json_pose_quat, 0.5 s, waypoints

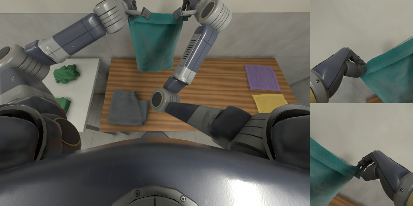R 651 -137 1353, 57 8 -82, 82 4 57, 1, tips 13 39 124, 26 53 125, 4 56 128, -13 50 123, -28 49 109. L 650 97 1353, 57 -9 -82, -82 4 -57, 1, tips 18 -37 125, 23 -54 127, 5 -53 125, -13 -47 122, -27 -49 109. Base. Head 0 69. Camera 92 4 1665, 36 0 -93, 0 -100 0
{"right": {"position": [0.651, -0.137, 1.353], "rotation": [0.189, 0.651, 0.696, 0.236], "gripper": 0.001, "thumb": [0.013, 0.039, 0.124], "index": [0.026, 0.053, 0.125], "middle": [0.004, 0.056, 0.128], "ring": [-0.013, 0.050, 0.123], "little": [-0.028, 0.049, 0.109]}, "left": {"position": [0.650, 0.097, 1.353], "rotation": [0.186, -0.652, 0.697, -0.236], "gripper": 0.001, "thumb": [0.018, -0.037, 0.125], "index": [0.023, -0.054, 0.127], "middle": [0.005, -0.053, 0.125], "ring": [-0.013, -0.047, 0.122], "little": [-0.027, -0.049, 0.109]}, "base": [0.000, 0.000, 0.000], "head": [-0.001, 1.201]}

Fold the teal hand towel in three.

{"right": {"position": [0.651, -0.136, 1.353], "rotation": [0.188, 0.651, 0.697, 0.236], "gripper": 0.000, "thumb": [0.019, 0.071, 0.108], "index": [0.020, 0.038, 0.118], "middle": [0.005, 0.042, 0.120], "ring": [-0.013, 0.048, 0.122]}, "left": {"position": [0.650, 0.098, 1.352], "rotation": [0.186, -0.652, 0.696, -0.235], "gripper": 0.000, "thumb": [0.019, -0.071, 0.108], "index": [0.019, -0.031, 0.117], "middle": [0.004, -0.044, 0.121], "ring": [-0.013, -0.048, 0.122], "little": [-0.028, -0.050, 0.109]}, "base": [-0.028, -0.122, 0.000], "head": [0.000, 1.199]}
